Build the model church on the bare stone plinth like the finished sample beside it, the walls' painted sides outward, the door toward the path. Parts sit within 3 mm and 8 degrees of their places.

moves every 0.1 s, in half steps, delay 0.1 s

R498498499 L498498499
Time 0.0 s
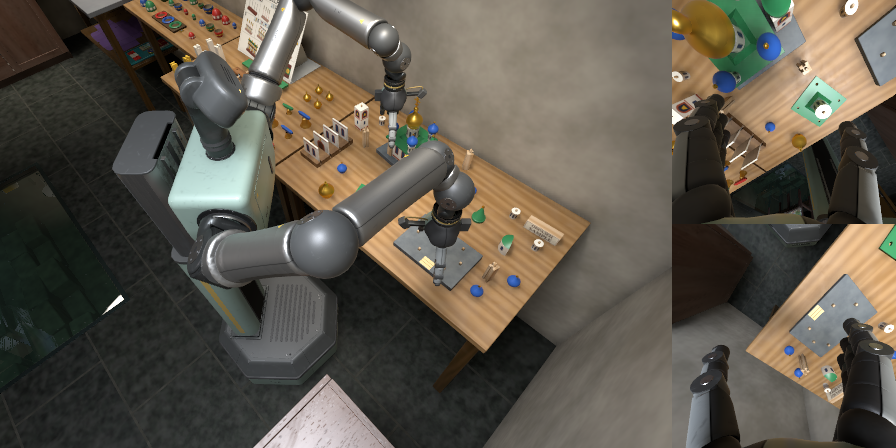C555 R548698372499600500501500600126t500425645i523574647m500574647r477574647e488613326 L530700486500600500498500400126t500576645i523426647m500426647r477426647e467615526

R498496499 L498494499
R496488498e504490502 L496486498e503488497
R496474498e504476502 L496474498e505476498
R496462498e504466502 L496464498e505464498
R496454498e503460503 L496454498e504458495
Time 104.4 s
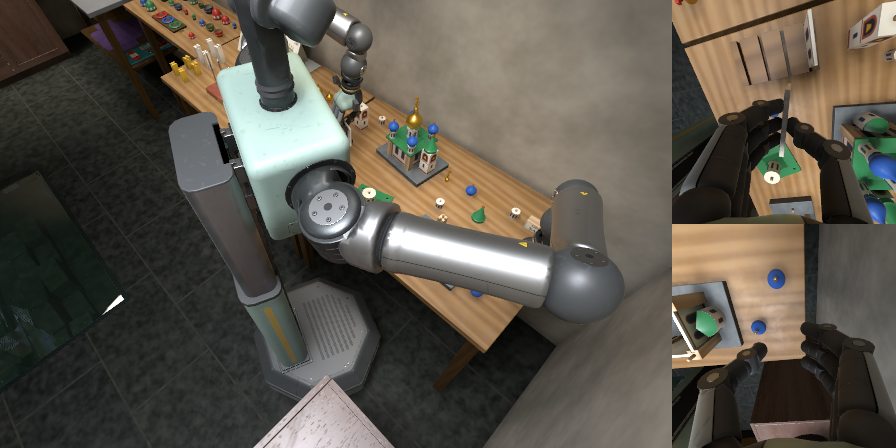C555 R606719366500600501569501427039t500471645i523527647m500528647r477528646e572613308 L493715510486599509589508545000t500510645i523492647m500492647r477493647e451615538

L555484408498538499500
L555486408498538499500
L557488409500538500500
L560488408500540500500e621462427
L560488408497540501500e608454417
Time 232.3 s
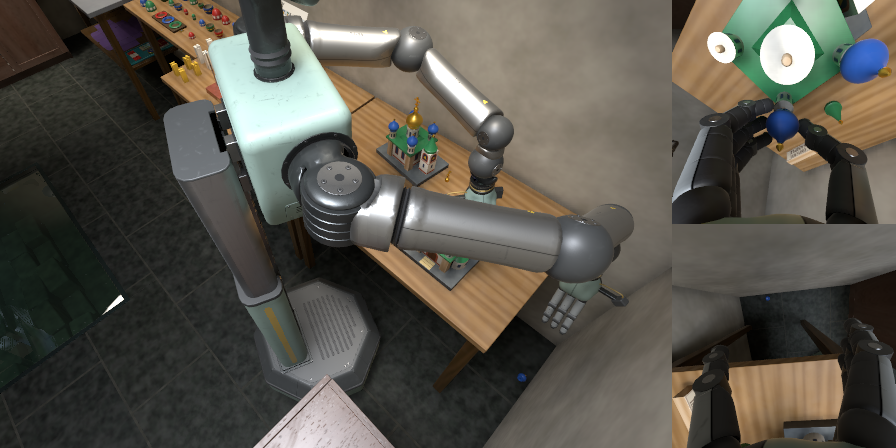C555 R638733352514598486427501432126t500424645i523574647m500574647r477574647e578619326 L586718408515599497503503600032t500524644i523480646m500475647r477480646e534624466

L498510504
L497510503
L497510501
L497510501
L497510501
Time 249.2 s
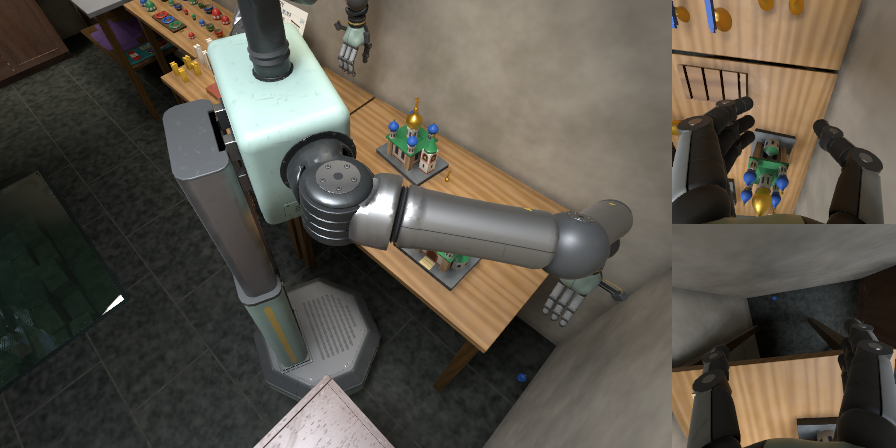C555 R640732356517598488424506436126t500424645i523574647m500574647r477574647e578620327 L504699570500600500568500573069t500544645i523457646m500458647r477457647e442603538

R541480569522528483500e500524520
R547474576526536480500e501520524
R549470579530542480500e499524523
R552464578534548482500e498528525
R552464572537552483500e499530528 L497498497
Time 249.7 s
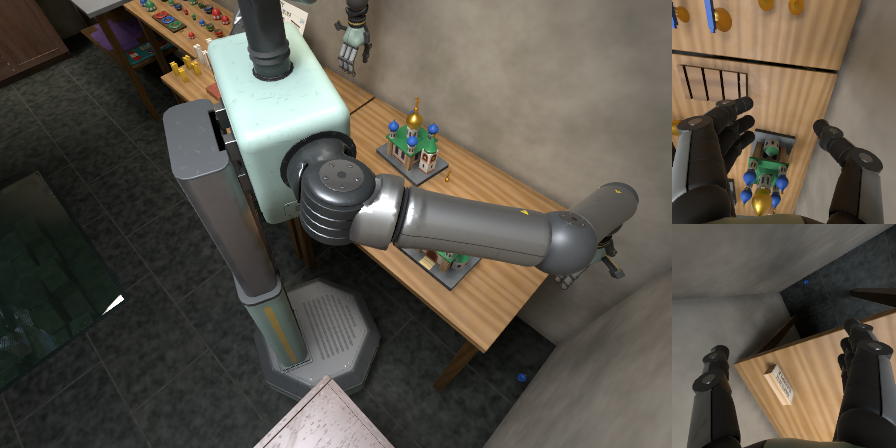C555 R652727376530595502411529465126t500424645i523574647m500574647r477574647e578625331 L504699570500600500568500573069t500544645i523457646m500458647r477457647e442603538

R554462564541558485500e496530524
R553460555544564488500e493532523
R550464542547568491500e494534526
R546472526547570496500e494532526
R540480512546572500500e491534527
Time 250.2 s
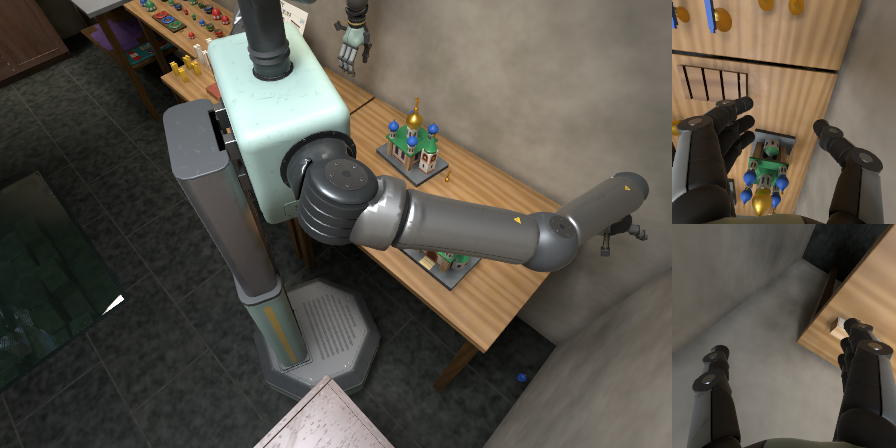C555 R668716394547587516416539539126t500424645i523574647m500574647r477574647e577633336 L504699570500600500568500573069t500544645i523457646m500458647r477457647e442603538

R534490497545574501500e491534522
R524502484543574505500e490532520
R517512475542574509500e490530520
R507522468538570512500e490530520
R500530463536566513500e489528517
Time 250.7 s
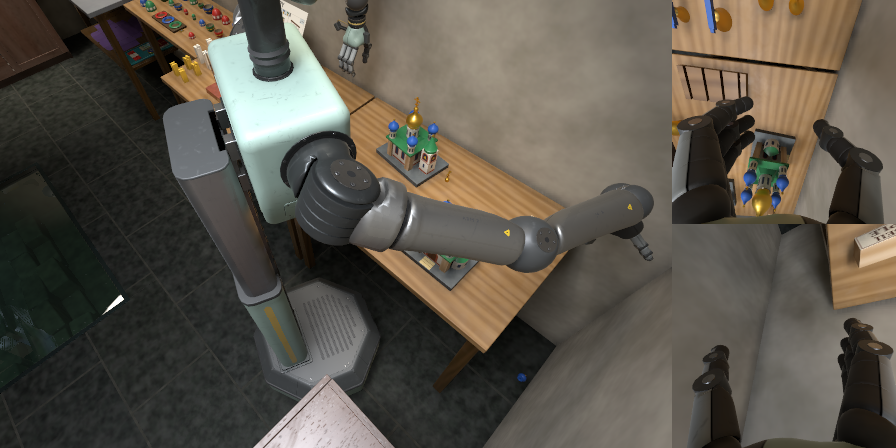C555 R676717392553584514464507593126t500424645i523574647m500574647r477574647e574641341 L504699570500600500568500573069t500544645i523457646m500458647r477457647e442603538

R492536462533564514500e489526515
R485542463528558516500e490522518
R482540466522550514500e492518514
R479538472518544514500e489516515
R480532474514536512500e492512514
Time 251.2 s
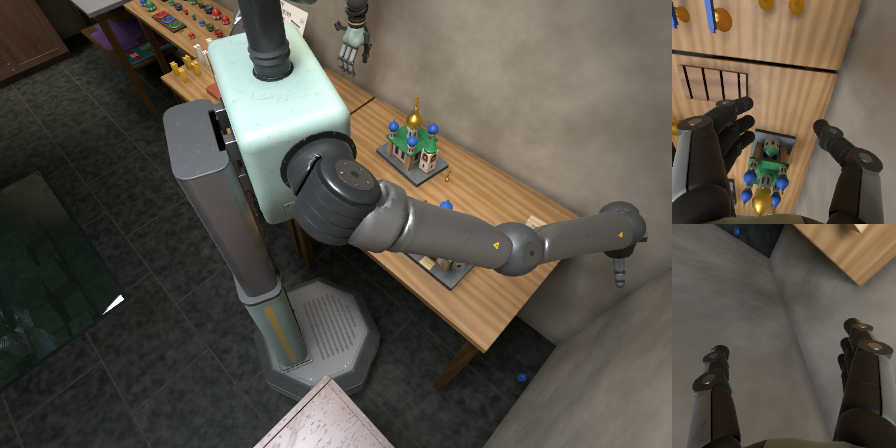C555 R674727382547588509519480596126t500424645i523574647m500574647r477574647e571649342 L504699570500600500568500573069t500544645i523457646m500458647r477457647e442603538

R481526479511528509500e496508509
R485518485508520506500
R490508492503510503500
hold
hold
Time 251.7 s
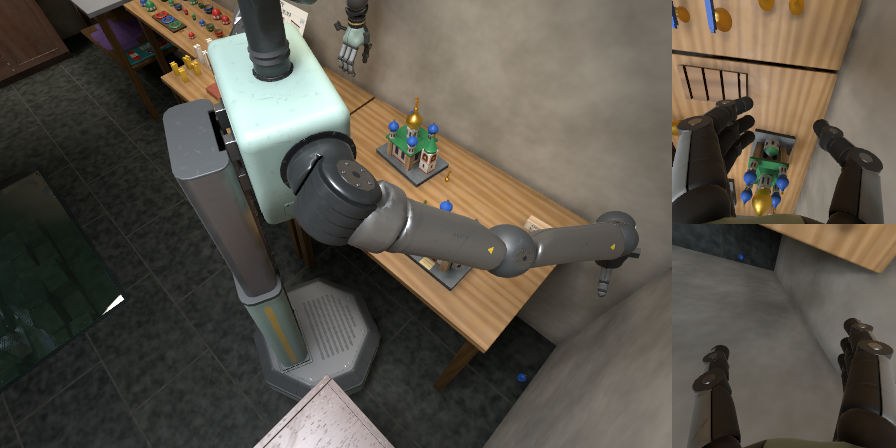C555 R670733379542590507539475589126t500424645i523574647m500574647r477574647e569652343 L504699570500600500568500573069t500544645i523457646m500458647r477457647e442603538

hold
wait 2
R496498494
hold
R496498494
hold
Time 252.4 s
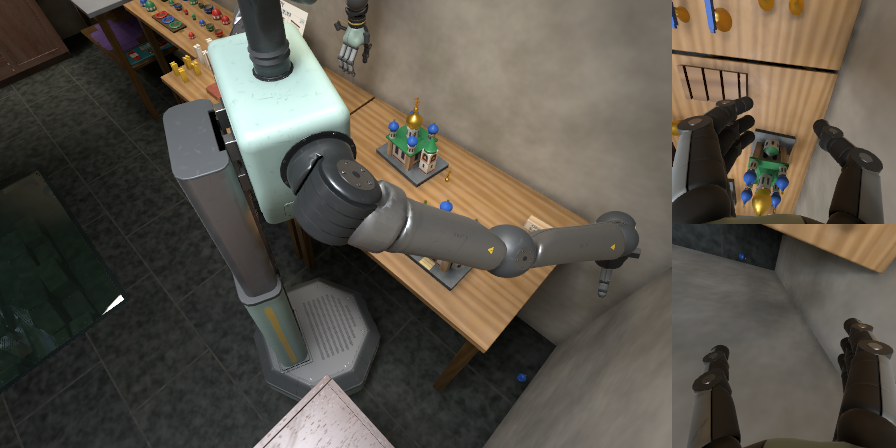C555 R670733378542590507539475589126t500424645i523574647m500574647r477574647e569652343 L504699570500600500568500573069t500544645i523457646m500458647r477457647e442603538

hold
hold
R496496498503500499500
R497494501504502500500
R500490504506506500500
R504484512511512500500
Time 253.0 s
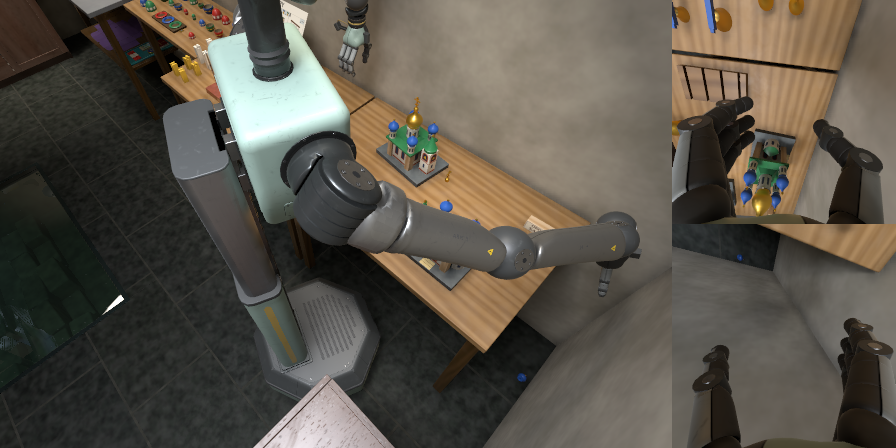C555 R671733379542590508540474588126t500424645i523574647m500574647r477574647e569652342 L504699570500600500568500573069t500544645i523457646m500458647r477457647e442603538

R508478518516516498500
R510474522522520498500
R512468522526524500500
R515464526530528502500
R518460529534532501500
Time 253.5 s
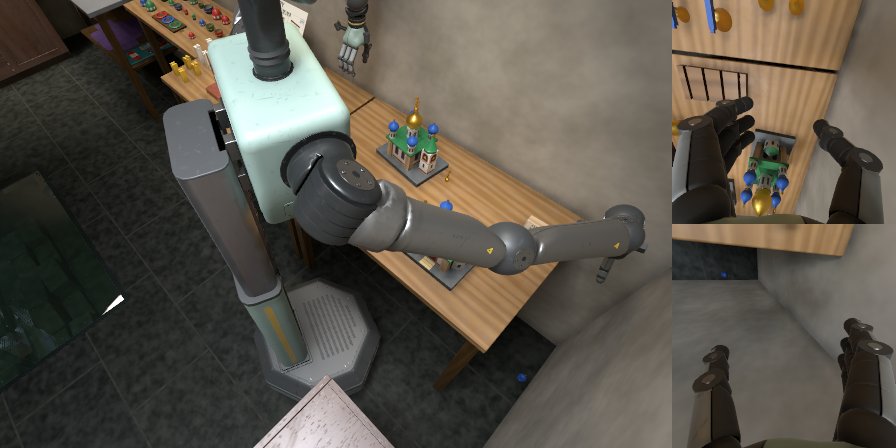C555 R674726385544588517555459573126t500424645i523574647m500574647r477574647e569651344 L504699570500600500568500573069t500544645i523457646m500458647r477457647e442603538

R520456530540536504500e497498518
R519452527543538505500e499498517
R519450527545540506500
R522446526549544507500
R520448524554546512500
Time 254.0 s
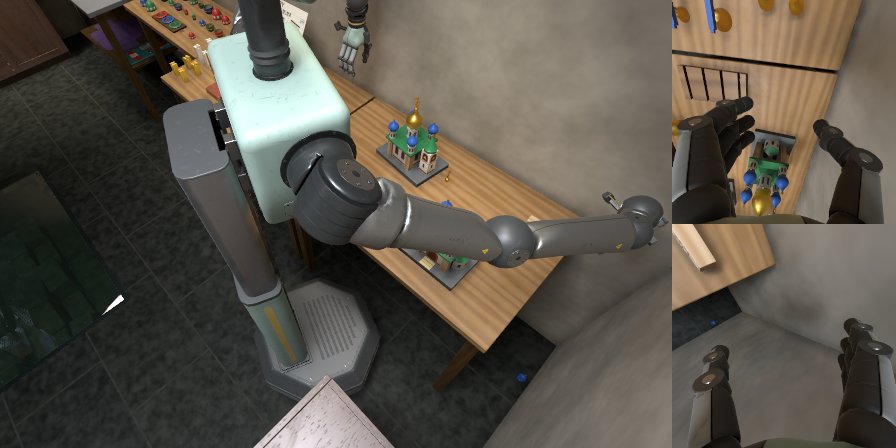C555 R681714394549581533576442529126t500424645i523574647m500574647r477574647e569651348 L504699570500600500568500573069t500544645i523457646m500458647r477457647e442603538

R522448520557548515500
R522450514560548518500
R519454512561548521500e500496520
R517458507564550524500e498500521
R514464504566550528500e499498519
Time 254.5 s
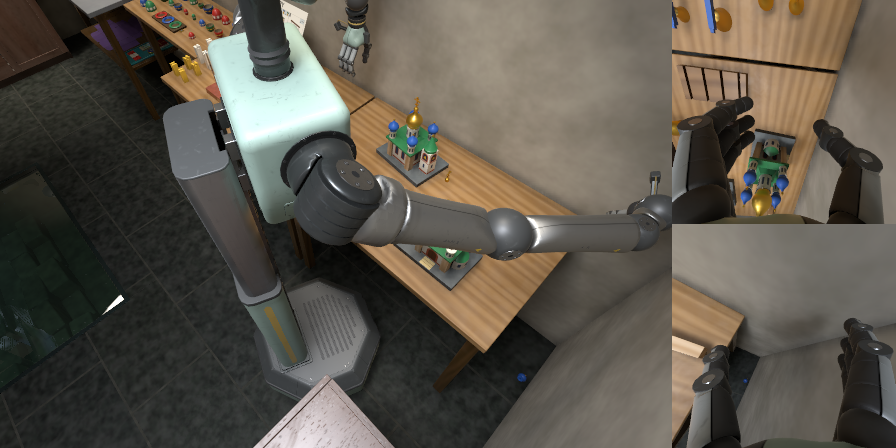C555 R687702399554569548584456469126t500424645i523574647m500574647r477574647e569650352 L504699570500600500568500573069t500544645i523457646m500458647r477457647e442603538

R513468499566548530500e499494517
R510476498566548534500
R508484497567546537500
R504490495567544537500
R502498496567542537500
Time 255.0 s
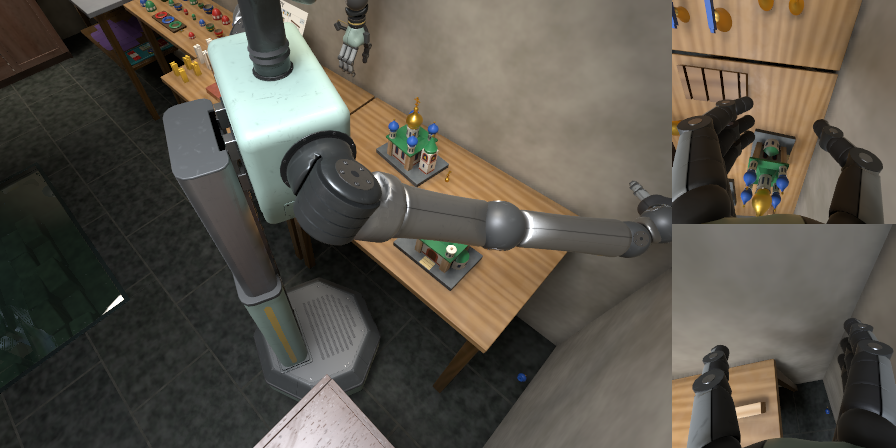C555 R691694400561551561559523422126t500424645i523574647m500574647r477574647e568651357 L504699570500600500568500573069t500544645i523457646m500458647r477457647e442603538

R497508497566540540500
R494512498566536540500
R491516501564534540500
R488522504561532541500
R484524508557528539500
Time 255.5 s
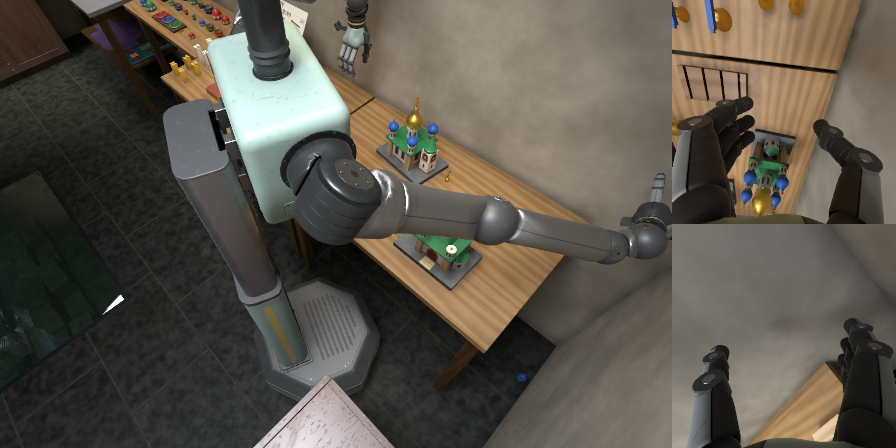C555 R691698401566536565511582443126t500424645i523574647m500574647r477574647e566652361 L504699570500600500568500573069t500544645i523457646m500458647r477457647e442603538

R481526509554526538500
R480528511554524538500
R480528511550522536500
R481526514544520534500
R480524516542516530500
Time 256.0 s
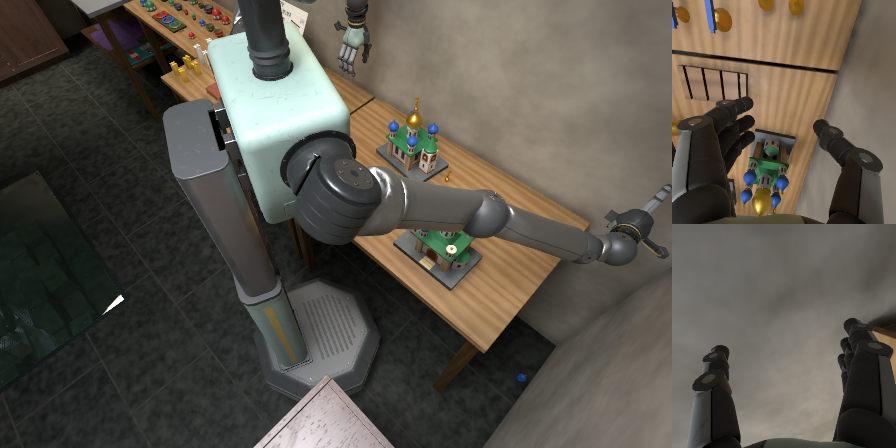C555 R687706404570528566470595491126t500424645i523574647m500574647r477574647e563654366 L504699570500600500568500573069t500544645i523457646m500458647r477457647e442603538

R480522516539514527500
R481520514531512524500
R482516512526510520500
R484512508522508516500
R486510507516506513500
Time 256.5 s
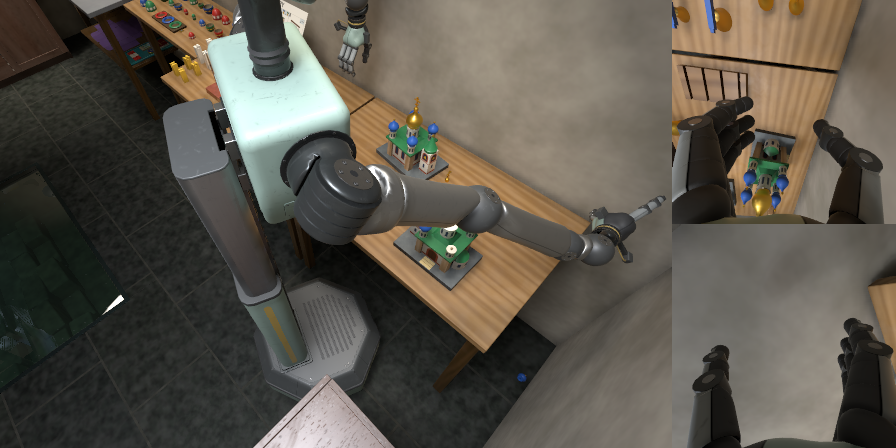C555 R682712409572524565450584524126t500424645i523574647m500574647r477574647e562655370 L504699570500600500568500573069t500544645i523457646m500458647r477457647e442603538

R489506506511504509500
R493502501507502505500
hold
hold
R497496497
hold
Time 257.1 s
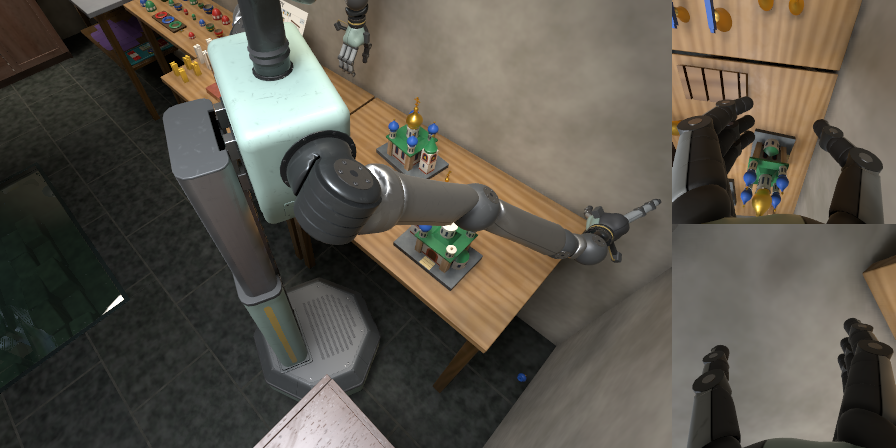C555 R681714410572524565446578531126t500424645i523574647m500574647r477574647e561655371 L504699570500600500568500573069t500544645i523457646m500458647r477457647e442603538

R497496497502502501500t500502500i500498500m500498500r500498500
R499502487505506504500t500506500i500494500m500495500r500495500
R499506476505508509500t500509500i500491500m500491500r500492500
R500512468505512513500t500510500i500490500m500490500r500490500
R499514465507516514500t500509499i500490499m500489499r500489499
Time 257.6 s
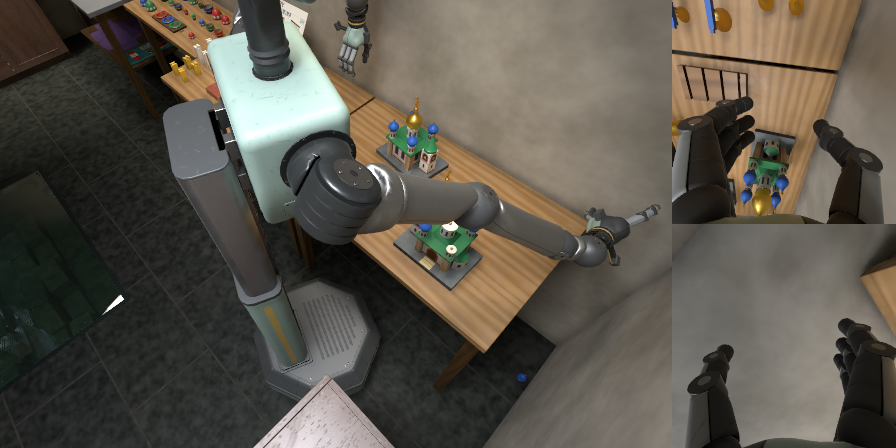C555 R682715407574525563444575536118t500431646i523567647m500567647r477567647e561655372 L504699570500600500568500573069t500544645i523457646m500458647r477457647e442603538

R495516459510518517500t500508499i500489499m500489499r500489499
R492520456511518520500t500507500i500489500m500489500r500489500
R490522450511520520500t500506500i500489500m500490500r500489500
R487524449510522522500t500507499i500489500m500489500r500489500
R481526447510522524500t500508499i500488500m500488500r500488500
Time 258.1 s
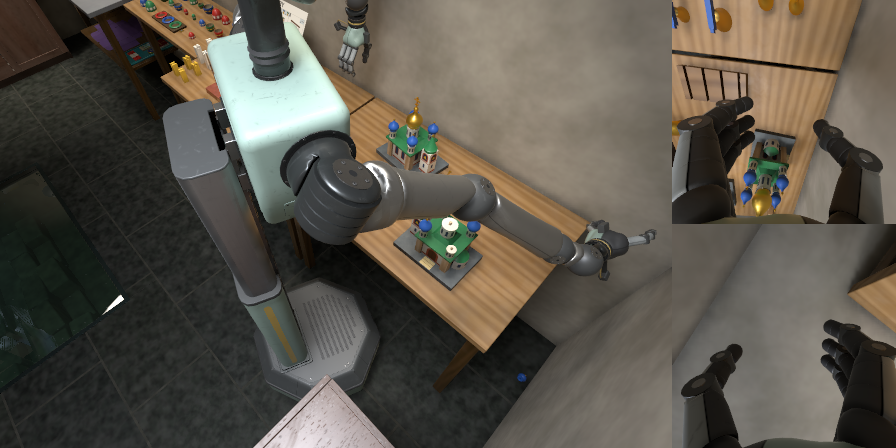C555 R680721396579533552440561552092t500441646i523551647m500551647r477551647e560654377 L504699570500600500568500573069t500544645i523457646m500458647r477457647e442603538

R476526444512524524500t500508499i500489500m500489500r500489500
R468526441512526524500t500509500i500495500m500495500r500495500
R464526440512526524500t500510500i500496500m500495500r500495500
R458524439512526524500t500510500e499480523
R453520437511526526500t500499500m500499500r500499500
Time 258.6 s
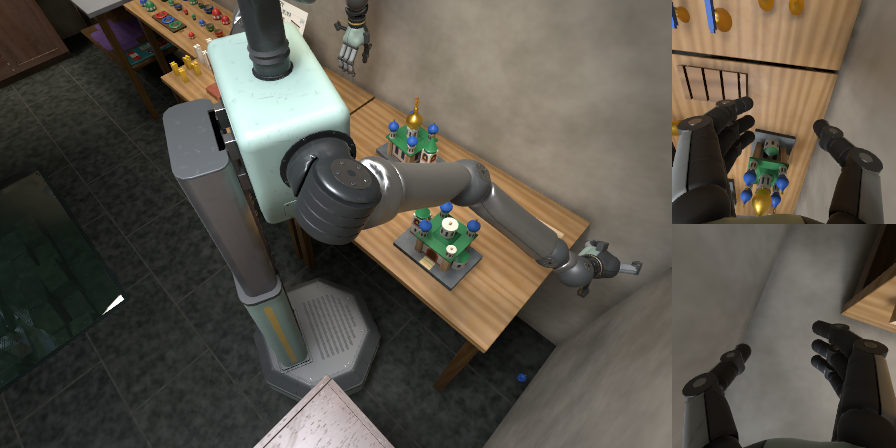C555 R674729382580546539442542569071t500451645i523540647m500540647r477540646e558650384 L504699570500600500568500573069t500544645i523457646m500458647r477457647e442603538

R448514437511526526500t500503500i500496500m500496500r500496500
R444512436512528524500i500499500m500499500r500499500
R441506434510528524500t500505500
R435500432508528523500t500505500m500501500r500501500e503466519
R435492432509528521500t500503500i500499500m500499500r500499500e514450512
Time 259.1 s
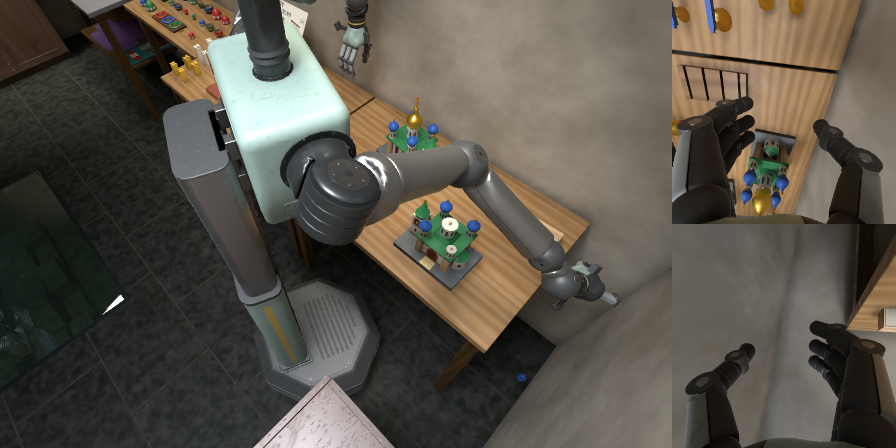C555 R658733362575562523456521587062t500457645i523538647m500537647r477537646e556644391 L504699570500600500568500573069t500544645i523457646m500458647r477457647e442603538

R431488432509530521500t500501500i500501500m500501500r500501500e516448509
R430482430507530520500t500502500e515450506
R427476431505530519500i500501500e516446502
R424472432506530518500e514448502
R424468434506530516500t500501500e517444496
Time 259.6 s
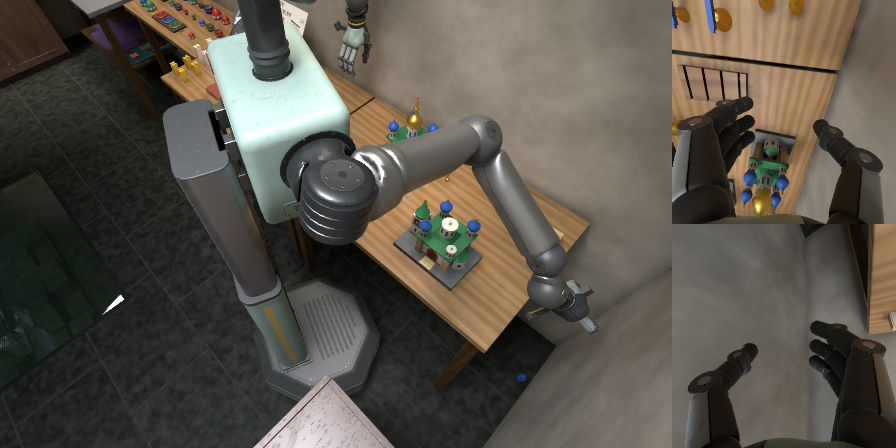C555 R638729344567574507479509597060t500460645i523538647m500538647r477538646e560630394 L504699570500600500568500573069t500544645i523457646m500458647r477457647e442603538

R423466435505528515500e516446494
R424464438505528515500
R424462443504528512500
R429462447504526510500
R429464451504526510500
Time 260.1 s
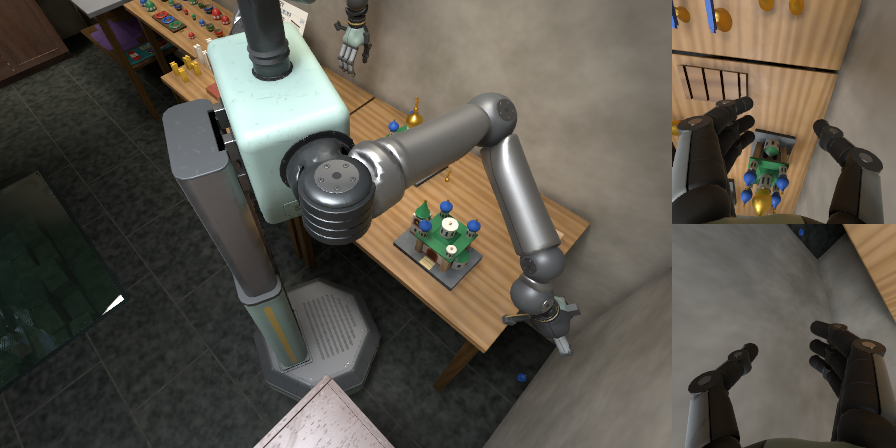C555 R618720328557582494505503600060t500460645i523538647m500538647r477538646e562618394 L504699570500600500568500573069t500544645i523457646m500458647r477457647e442603538

R433466457502524510500
R437466463503522508500
R441470469504520506500
R450476475502518505500
R456480480502514505500
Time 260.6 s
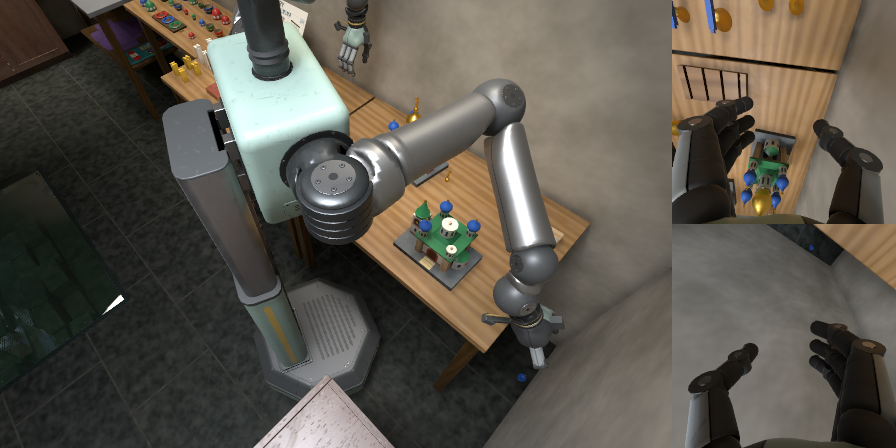C555 R601711318549586485526502597060t500460645i523538647m500538647r477538646e563610393 L504699570500600500568500573069t500544645i523457646m500458647r477457647e442603538

R475488487503508503500
hold
hold
hold
hold
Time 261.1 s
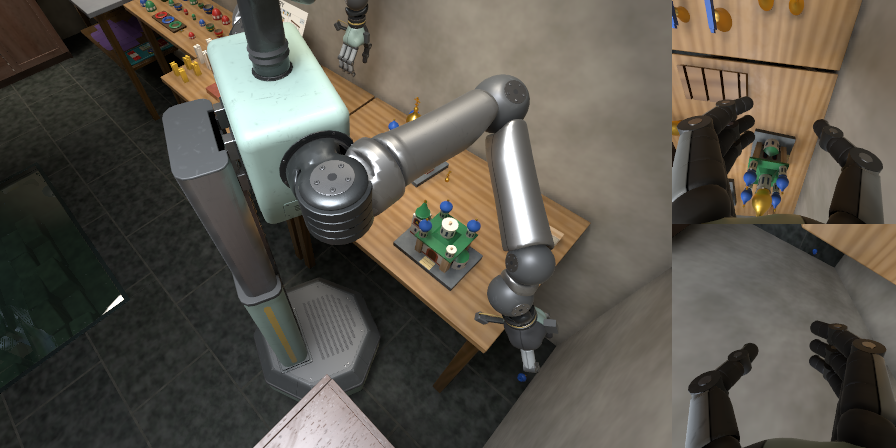C555 R596709316546587484531501595060t500460645i523538647m500538647r477538646e564608392 L504699570500600500568500573069t500544645i523457646m500458647r477457647e442603538

hold
R499500497
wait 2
B498501501
R499500497 B493502506
B485505513
L493496497501498498500 B476508520
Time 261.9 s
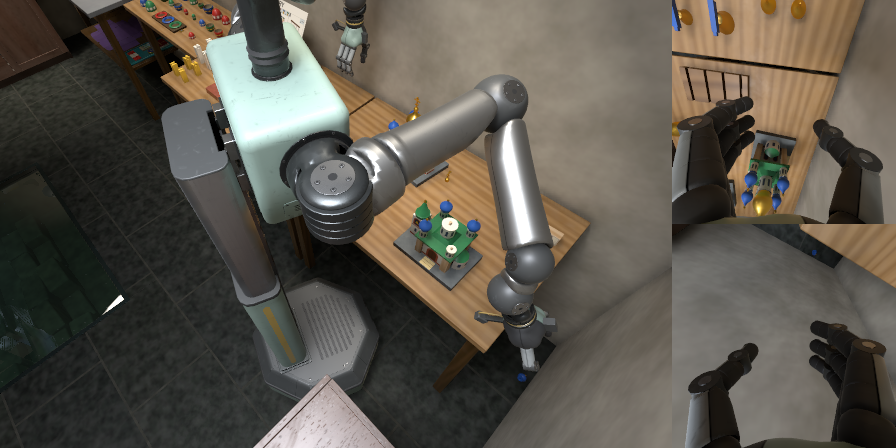C555 R596710318546587485530501595060t500460645i523538647m500538647r477538646e562608393 L501699570499600500568500574069t500544645i523457646m500458647r477457647e440603538

L490496498 B468511526
B461512532
B453514538
B448515541
B444517545
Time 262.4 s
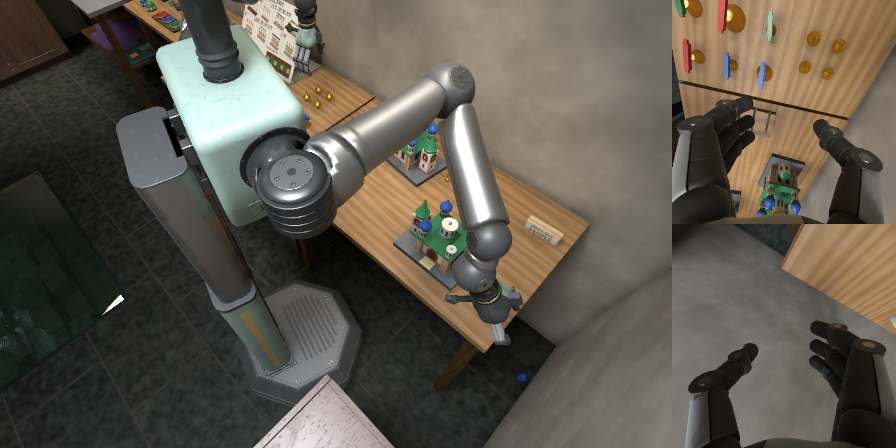C555 R581709333548587490518501598060t500460645i523538647m500538647r477538646e542608403 L457699572500600500558500582069t500544645i523457646m500458647r477457647e404603534

B439518550
B437518552
B434518554
B432519556
B432519556
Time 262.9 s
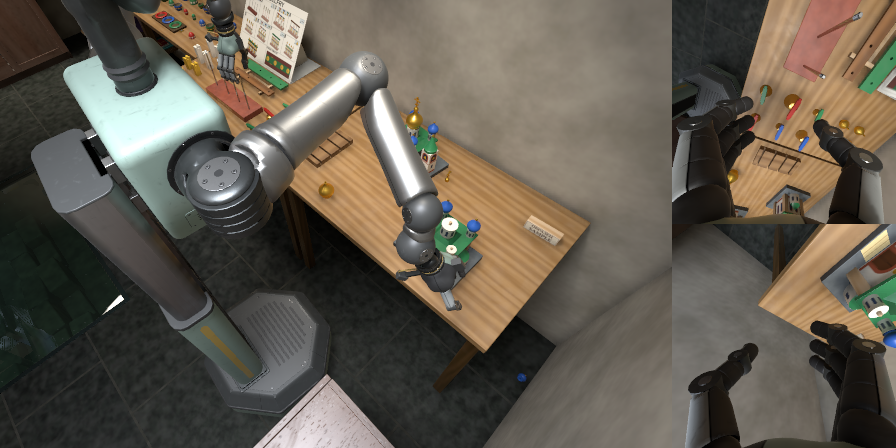C555 R555709353549587499499501600060t500460645i523538647m500538647r477538646e505608414 L387699564500600500541500591069t500544645i523457646m500458647r477457647e345603517

B434519553
B437518551
R505504498500500500500 B439518550
B444517546
B448516543
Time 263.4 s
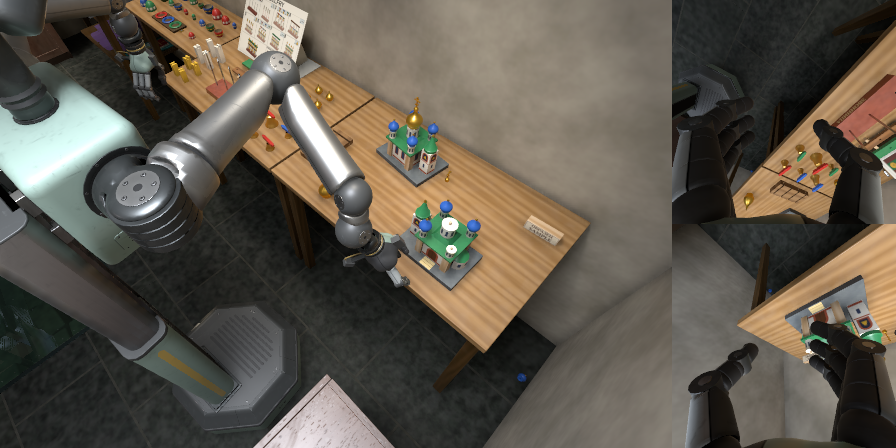C555 R527709366549587508481501598060t500460645i523538647m500538647r477538646e462608418 L324699544500600500524500597069t500544645i523457646m500458647r477457647e285603487

B454513538
B461512532
B469510525
B477508520
B484505513
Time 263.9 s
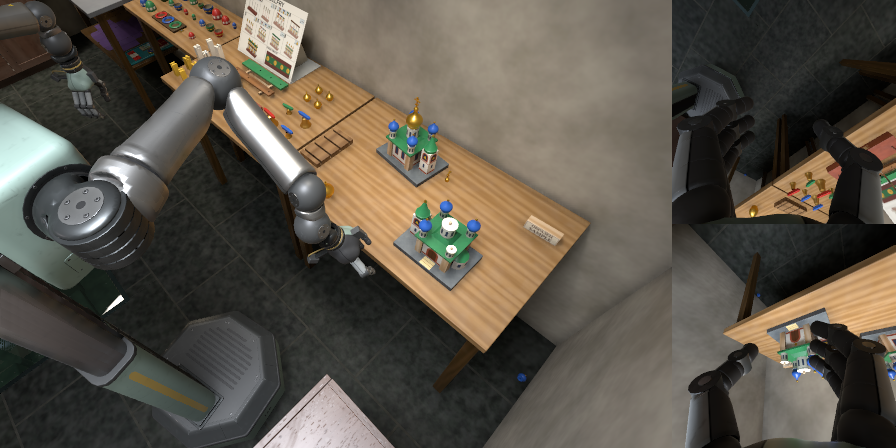C555 R505709373547587515468501595060t500460645i523538647m500538647r477538646e434608416 L280699522500600501511499599069t500544645i523457646m500458647r477457647e250603460

B493502506
hold
hold
hold
hold
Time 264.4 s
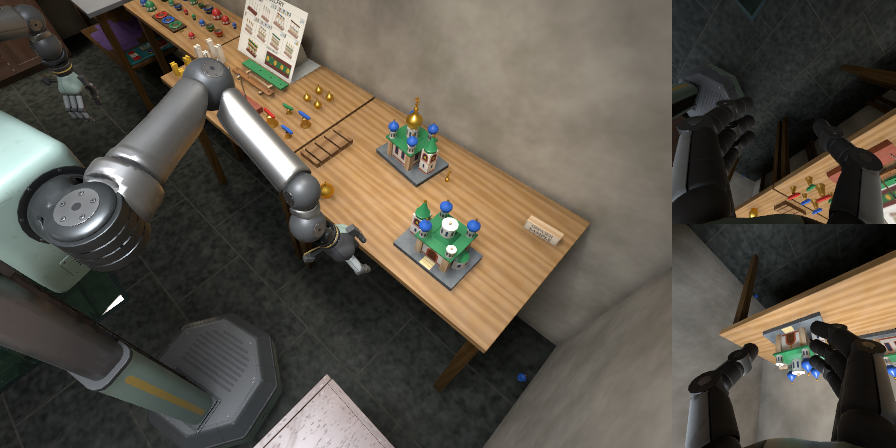C555 R502710375546587516466501594060t500460645i523538647m500538647r477538646e429608415 L274699518500600500508500600069t500544645i523457646m500458647r477457647e244603455

hold
R498498495 L498498495
R502506496 L502502496
R503516497e497516501 L503510497e507514505
R503524499e497524501 L503520499e505524504
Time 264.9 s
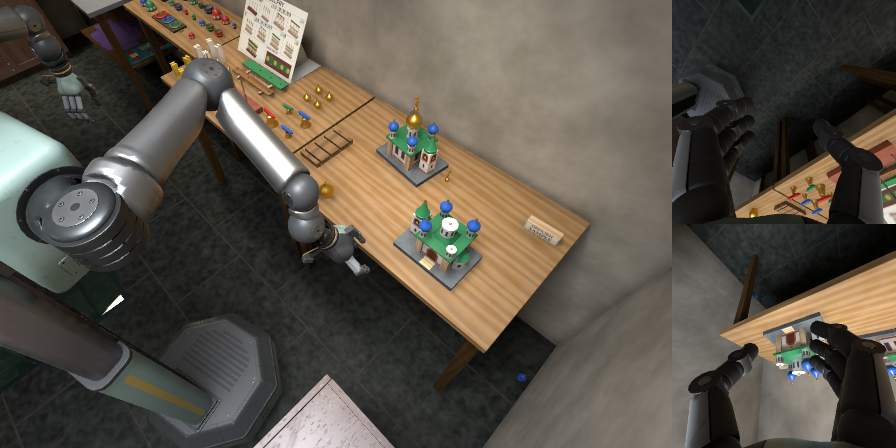C555 R502710375547587516466501594060t500460645i523538647m500538647r477538646e429608415 L273699518500600500508500600069t500544645i523457646m500458647r477457647e243603455

R501528498e496530500 L501528498e505532504
R501534498e496536500 L501532498e505536504
R500544496e497544501 L498544495e505540504
R500548496e497548501 L500546496e507538505
R502548496e497548501 L502546496e507540505
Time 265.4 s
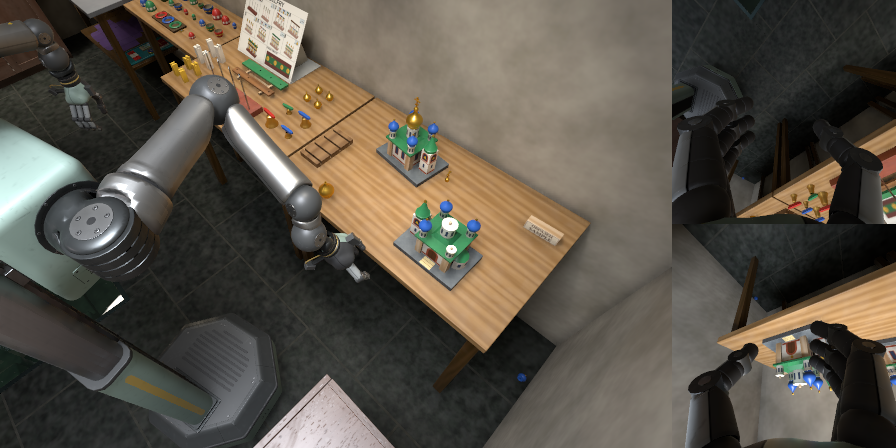C555 R502721375547587516466501594060t500460645i523538647m500538647r477538646e429617415 L273710518500600500508500600069t500544645i523457646m500458647r477457647e244612455

R501546498e497546501 L503542497e505544504
R501542498e497542501 L501540498e505544504
R501542498e497544501 L499542497e505544504
R501544498e497546501 L500542496e505544504
R501544498e497546501 L500542496e503544503
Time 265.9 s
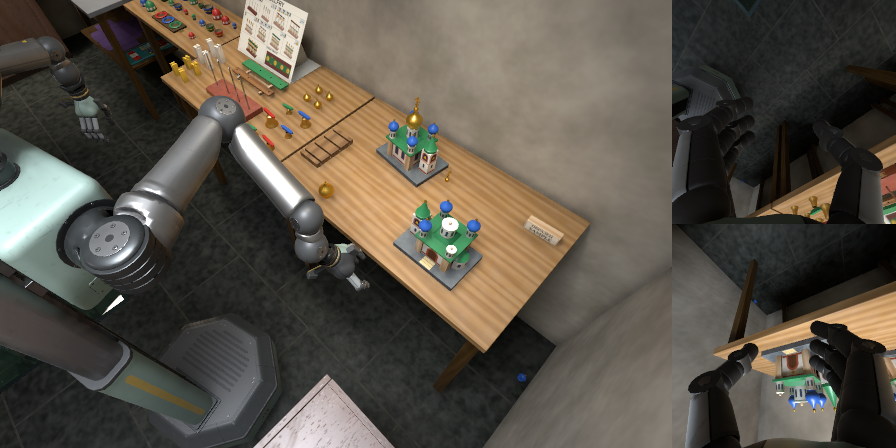C555 R502733375547587516466501594060t500460645i523538647m500538647r477538646e429630415 L273723518500600500508500600069t500544645i523457646m500458647r477457647e244624455

R502544496e497544501 L502540496e504544502
R502544496e497544501 L501542498e505544504
R499538497e497538501 L501536498e505538504
R499538497e497540501 L502536496e505538504
R501542498e497544501 L502538496e503542503
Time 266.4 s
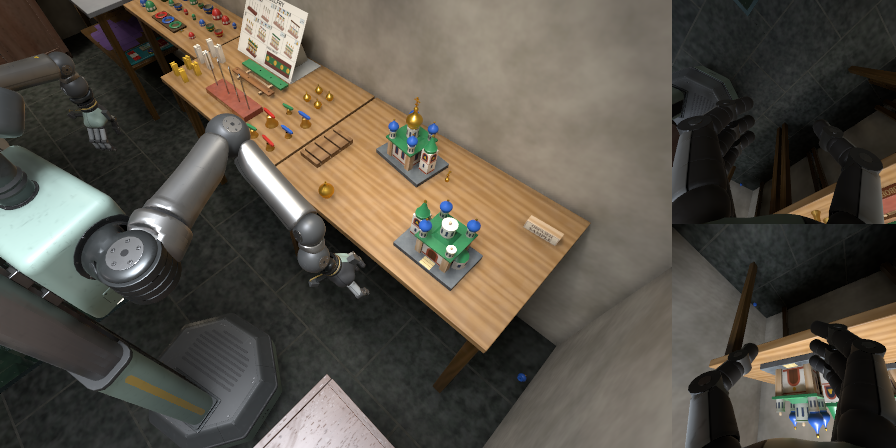C555 R502744375547587516466501594060t500460645i523538647m500538647r477538646e429642415 L273733518500600500508500600069t500544645i523457646m500458647r477457647e244636455

R502542496e497542501 L500540496e504540502
R501542498e497542501 L499540497e505540504
R501538498e497540501 L501536498e505540504
R501540498e497542501 L501538498e505542504
R501542498e497542501 L501540498e505544504
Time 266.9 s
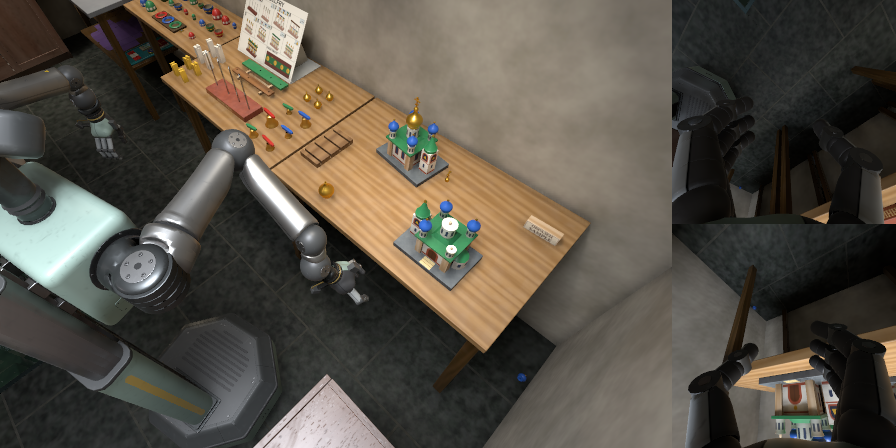C555 R502756375547587516466501594060t500460645i523538647m500538647r477538646e429653415 L273746518500600500508500600069t500544645i523457646m500458647r477457647e244647455

R500542496e497542501 L502540496e504540502
R500544496e497544501 L500542496e504542502
R501540498e497542501 L501538498e505540504
R501540498e497542501 L499538497e505542504
R501538498e497540501 L501534498e503540503
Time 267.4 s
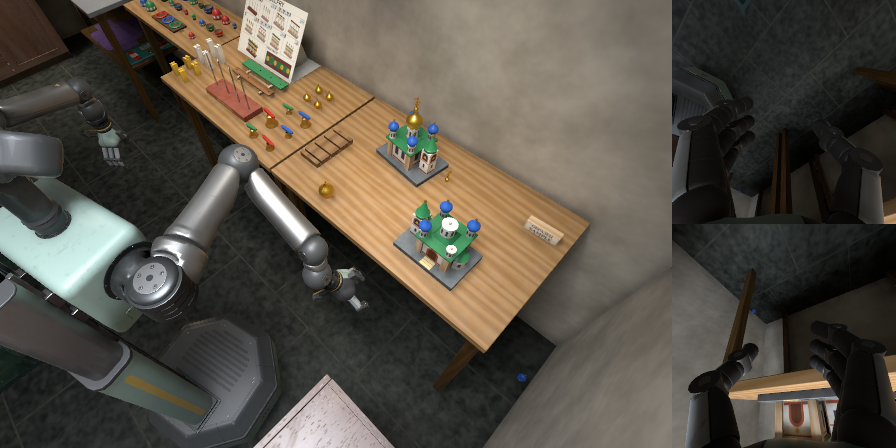C555 R502768375547587516466501594060t500460645i523538647m500538647r477538646e429665415 L273757518500600500508500600069t500544645i523457646m500458647r477457647e244659455

R501536498e497538501 L500536496e503536503
R501538498e497538501 L502536496e505536504
R501534498e498534499 L501532498e505534504
R501532498e500534500 L501530498e503536503
R500530496e498534499 L501526498e502540501
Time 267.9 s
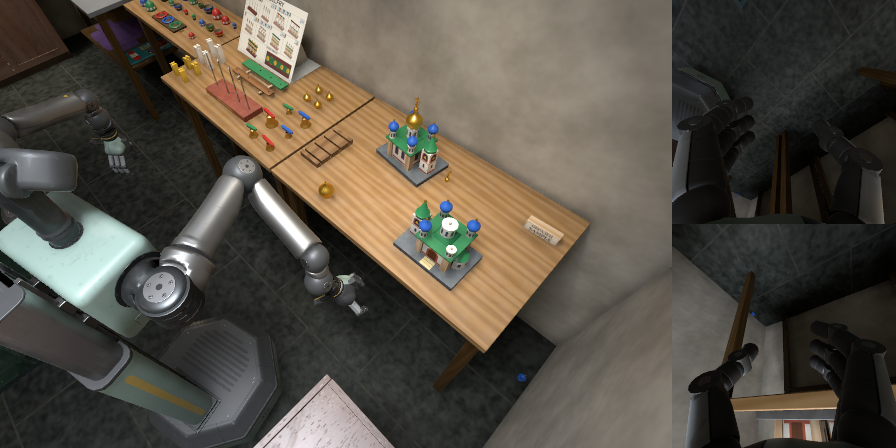C555 R502777375547587516466501594060t500460645i523538647m500538647r477538646e429675415 L273767518500600500508500600069t500544645i523457646m500458647r477457647e244669455

R500522496 L499518497e500528500
R501512498 L501510498e505514504
R501504498
hold
hold
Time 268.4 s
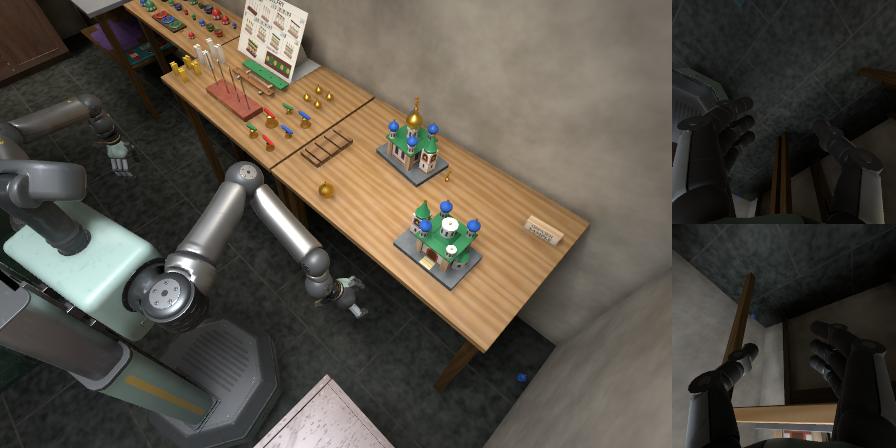C555 R502782375547587516466501594060t500460645i523538647m500538647r477538646e429680415 L273771518500600500508500600069t500544645i523457646m500458647r477457647e244675455

hold
R501502498 L501500498
R501508498e497510501 L501506498e503508503
R501518498e497518501 L501516498e504516502
R501526498e498528499 L499524497e503526503
R501532498e497534501 L501530498e503534503
R501540498e497540501 L500538496e503536503
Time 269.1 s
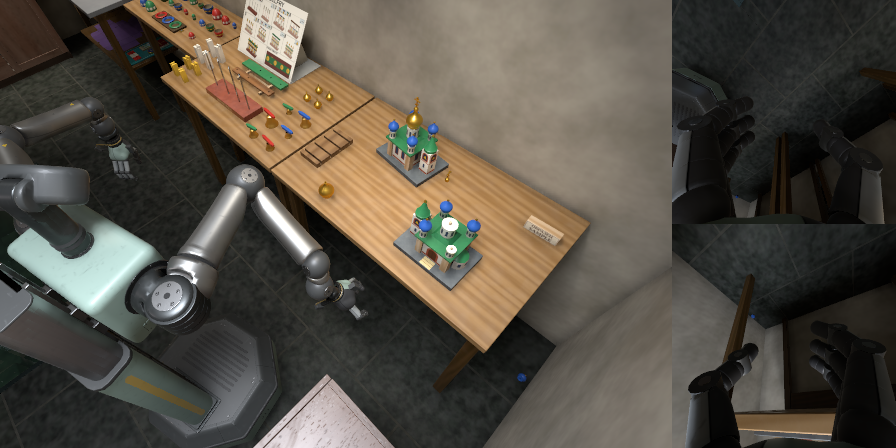C555 R502786375547587516466501594060t500460645i523538647m500538647r477538646e429684415 L273775518500600500508500600069t500544645i523457646m500458647r477457647e244679455

R499548497e498546499 L500546496e505538504
R500548496e500548500 L501546498e505542504
R501546498e497546501 L501542498e505544504
R501538498e497538501 L501534498e504536502
R501536498e497538501 L501534498e504536502
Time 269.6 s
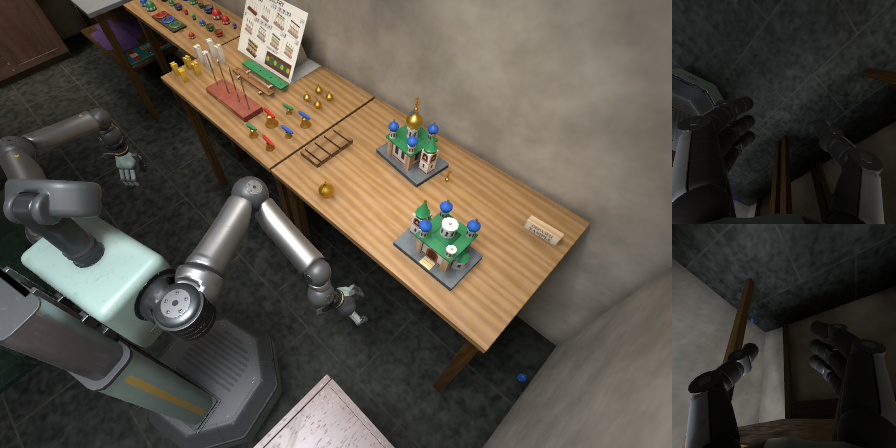C555 R502798375547587516466501594060t500460645i523538647m500538647r477538646e429696415 L273787518500600500508500600069t500544645i523457646m500458647r477457647e244690455

R501542498e497544501 L501540498e503544503
R501538498e497538501 L499536497e504538502
R501538498e497538501 L499536497e506538502
R501538498e497538501 L503534499e506536502
R501538498e497538501 L502536496e506540502
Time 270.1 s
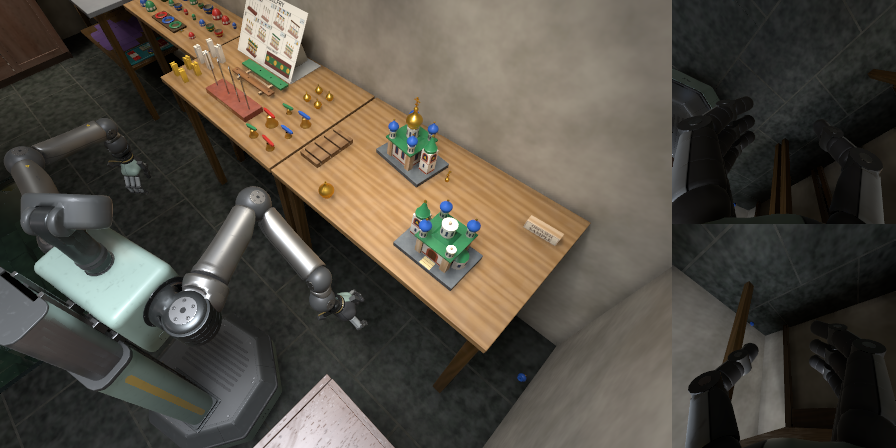C555 R502807375547587516466501594060t500460645i523538647m500538647r477538646e429707415 L273797518500600500508500600069t500544645i523457646m500458647r477457647e244700455

R501540498e497540501 L501538498e504542502
R501536498e497538501 L499536497e502536501
R500536500e497536501 L501534498e504534502
R499540497e497540501 L501536498e504542502
R499542497e497542501 L499540497e502542501
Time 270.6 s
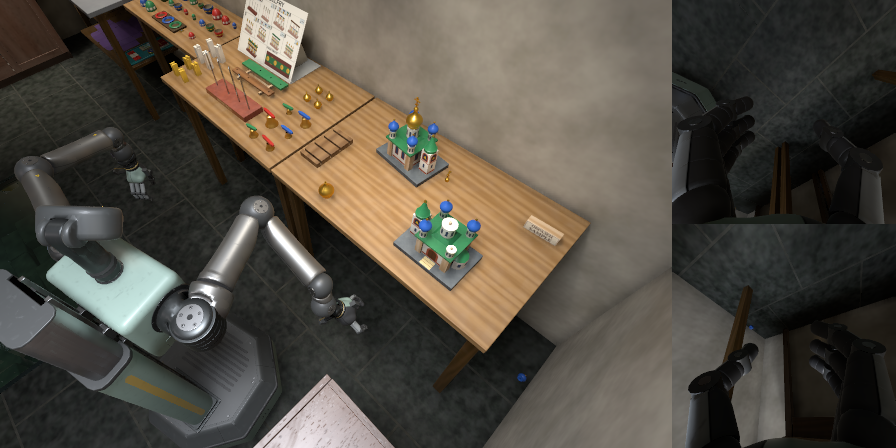C555 R502819375547587516466501594060t500460645i523538647m500538647r477538646e429717415 L273808518500600500508500600069t500544645i523457646m500458647r477457647e244711455

R501542498e497542501 L499540497e506542502
R501538498e497540501 L503536499e504538502
R501540498e497542501 L501538498e504540502
R501542498e497542501 L501538498e504544502
R501538498e497540501 L499538497e502540501
